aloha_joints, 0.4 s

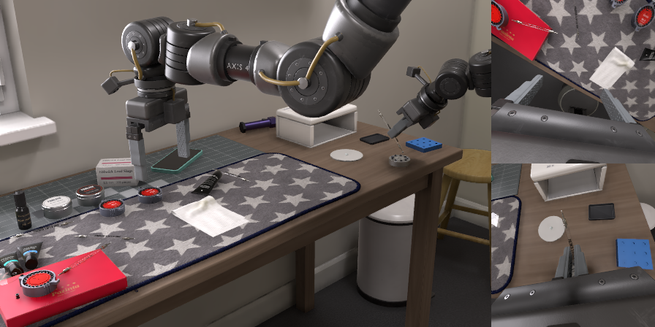R joints -25 14 6 99 -2 -34 23, 370 -416 73, 65 -17 -74, -26 -97 0, 6. L joints 30 -2 -5 70 2 -100 3, 594 218 183, 0 0 -100, 0 -100 0, 110. Torso joints 945. Camera -16 957 546, 48 -80 -37, -86 -50 -4
[0.520, -0.039, -0.082, 1.223, 0.043, -1.745, 0.048, 1.00, -0.431, 0.244, 0.108, 1.725, -0.033, -0.601, 0.393, 0.06, 0.945]

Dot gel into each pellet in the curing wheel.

[0.520, -0.039, -0.082, 1.224, 0.043, -1.745, 0.048, 1.00, -0.414, 0.243, 0.104, 1.686, -0.032, -0.580, 0.390, 0.00, 0.945]
